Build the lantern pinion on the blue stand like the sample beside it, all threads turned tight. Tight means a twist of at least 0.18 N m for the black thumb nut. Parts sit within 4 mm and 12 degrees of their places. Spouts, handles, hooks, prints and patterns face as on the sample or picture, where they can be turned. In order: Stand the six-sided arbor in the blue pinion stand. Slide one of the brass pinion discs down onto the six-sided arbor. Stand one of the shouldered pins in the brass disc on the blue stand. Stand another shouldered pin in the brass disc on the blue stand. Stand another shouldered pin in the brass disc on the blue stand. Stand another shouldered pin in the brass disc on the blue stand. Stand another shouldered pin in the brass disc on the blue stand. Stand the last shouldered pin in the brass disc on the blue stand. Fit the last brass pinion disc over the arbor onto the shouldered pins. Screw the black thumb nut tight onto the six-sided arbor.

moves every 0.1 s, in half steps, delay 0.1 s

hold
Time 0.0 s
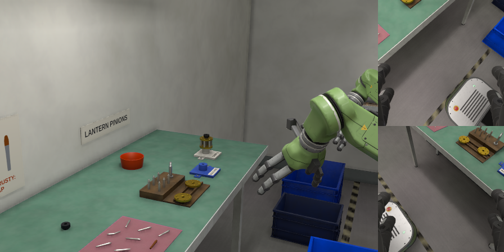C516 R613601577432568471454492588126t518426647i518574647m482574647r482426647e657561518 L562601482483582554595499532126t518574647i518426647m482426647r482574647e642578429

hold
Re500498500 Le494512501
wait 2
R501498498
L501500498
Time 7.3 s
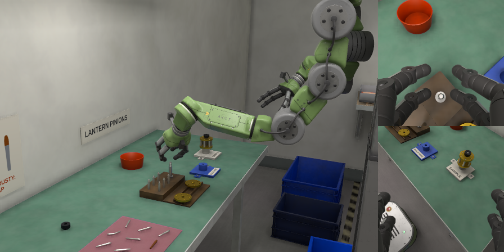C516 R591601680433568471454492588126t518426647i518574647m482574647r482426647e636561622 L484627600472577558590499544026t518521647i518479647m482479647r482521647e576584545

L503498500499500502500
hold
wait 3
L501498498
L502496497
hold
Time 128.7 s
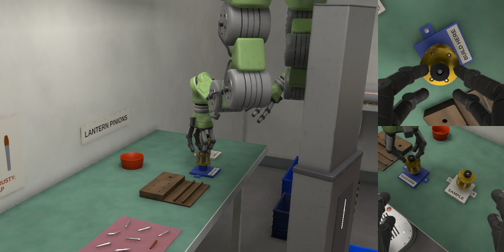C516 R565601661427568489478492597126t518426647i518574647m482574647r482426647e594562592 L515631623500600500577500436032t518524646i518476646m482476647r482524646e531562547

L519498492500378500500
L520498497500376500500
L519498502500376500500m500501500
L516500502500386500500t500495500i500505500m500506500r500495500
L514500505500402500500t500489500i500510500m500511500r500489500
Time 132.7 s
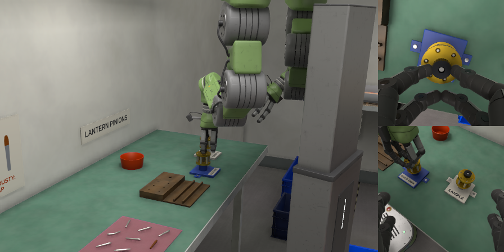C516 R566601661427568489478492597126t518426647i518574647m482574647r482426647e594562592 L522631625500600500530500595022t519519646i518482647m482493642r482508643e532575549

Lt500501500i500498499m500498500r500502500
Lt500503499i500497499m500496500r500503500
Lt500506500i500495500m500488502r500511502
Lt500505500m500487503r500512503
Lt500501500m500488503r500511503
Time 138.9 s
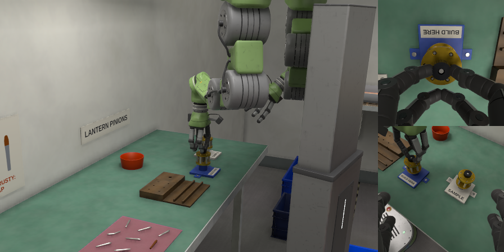C516 R565601661427568489478492597126t518426647i518574647m482574647r482426647e594562592 L513631628500600500460500408016t519516645i518484646m482496646r482505646e529563553

L501498498500512500500
L503498500500526500500
L503498502500536500500
L505498504500540500500
L506498502500544500500
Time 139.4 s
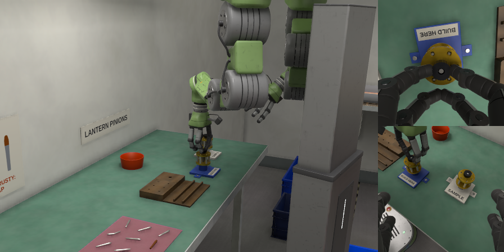C516 R565601661427568489478492597126t518426647i518574647m482574647r482426647e594562592 L513631629500600500437499422016t519516645i518484646m482496646r482505646e529563554

L506498502500544500500
L506498502500544500500
L506498502500544500500
L506498499500540500500
L506498499501532498500
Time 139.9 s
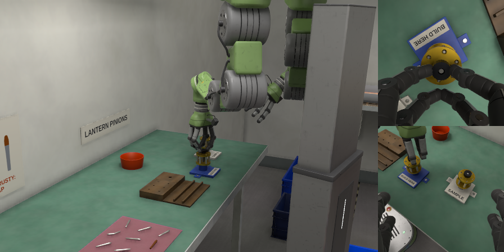C516 R566601661427568489478492597126t518426647i518574647m482574647r482426647e593562592 L514631630500600500415499448017t520516645i518484646m482496646r482505646e529564555

L504498498500520500500
L502498497500508500500
hold
hold
hold
Lt499483493i501526488m500526485r500475485
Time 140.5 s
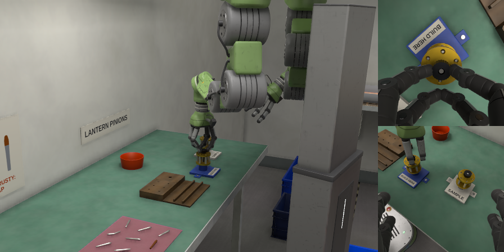C516 R565601661427568489478492597126t518426647i518574647m482574647r482426647e593562592 L515631631500600500411500455017t520516645i518484646m482496646r482505646e530565555

Lt500499500i500501500m500501500r500499500
Lt500501500i500499500m500499500r500501500
L500498497t500501500i500499500r500501500
Lt500501499i500499499m500499499r500501499
Lt500502499i500499499m500498499r500502499
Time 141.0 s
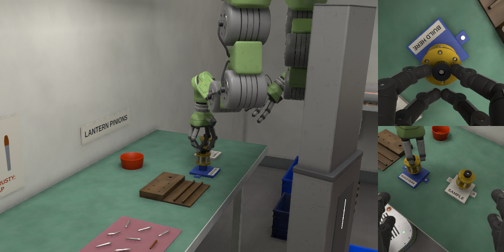C516 R566601661427568489478492597126t518426647i518574647m482574647r482426647e594562592 L515631630500600500411500455023t520519646i518480647m482493647r482508646e529565555

Lt499510500i500492500m500488500r500512500
Lt499513501i500489500m500482500r500517500
Lt499509501i500492500m500483500
Lt499502501i500498500m500489500r500510500
Lt499497500i500503500
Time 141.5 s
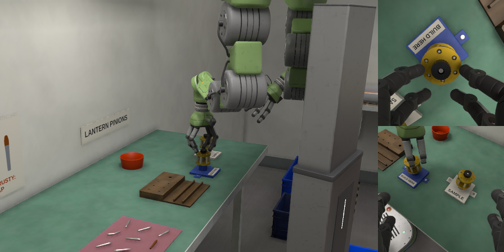C516 R565601661427568489478492597126t518426647i518574647m482574647r482426647e594562592 L515631631500600500410500455043t519531646i518471646m482476646r482524646e529565555

Lt500495500
hold
Lt500498500
hold
L502494497t500507500i500493500m500493500r500507500
L502486497t500512500i500488500m500488500r500512500
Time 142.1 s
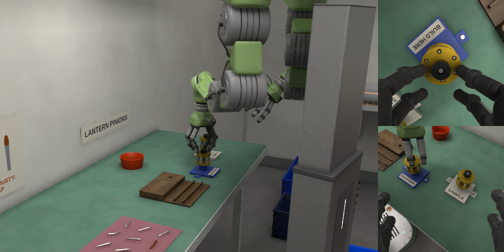C516 R565601661427568489478492597126t518426647i518574647m482574647r482426647e594562592 L515631631500600500411500455037t519527646i518473646m482473646r482527646e530565555

L500470497t500516500i500484500m500484500r500516500
L500452497
L501436488
L505424476
L508422463e506478472
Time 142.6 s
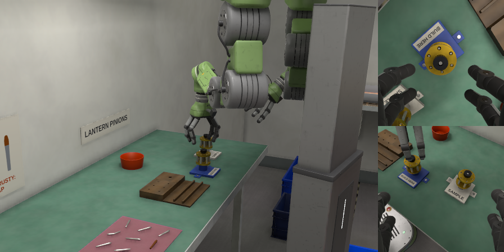C516 R565601661427568489478492597126t518426647i518574647m482574647r482426647e594562592 L515618629500600500410500455068t519543646i518458646m482458646r482542646e530560553

L510428450e506488462
L511444441e508498456
L509460442e508502456
L509476452e506504465
L505486466e505504476
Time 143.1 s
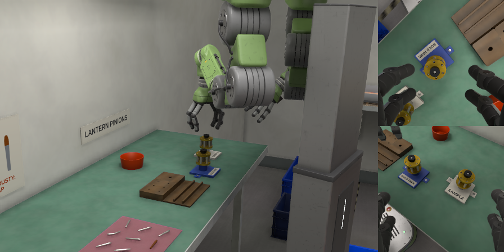C516 R566601660427568489478492597126t518426647i518574647m482574647r482426647e594562592 L518604615500600501410500455069t519543646i518458646m482458646r482542646e532559542

L503494480e501502488
L502496491e500500497
hold
hold
hold
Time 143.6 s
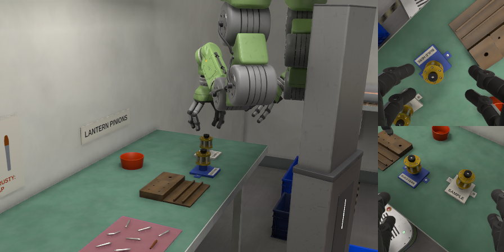C516 R566601661427568489478492597126t518426647i518574647m482574647r482426647e594562592 L518603613500600500410500455069t519543646i518458646m482458646r482542646e532559540

hold
hold
L500502497
hold
hold
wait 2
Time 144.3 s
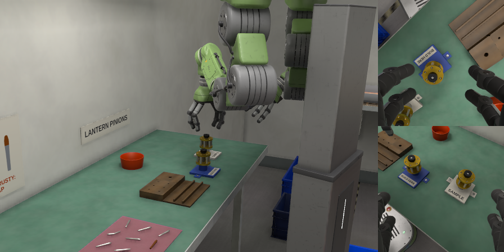C516 R565601661427568489478492597126t518426647i518574647m482574647r482426647e594562592 L518604613500600500410500455069t519543646i518458646m482458646r482542646e532560540

hold
hold
hold
hold
hold
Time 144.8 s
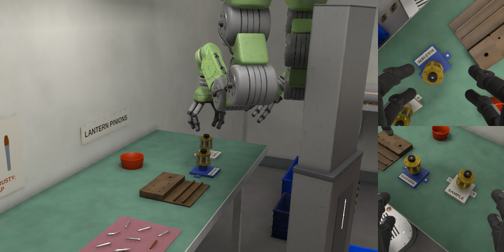C516 R566601661427568489478492597126t518426647i518574647m482574647r482426647e594562592 L518604613500600500410500455069t519543646i518458646m482458646r482542646e532560540

done
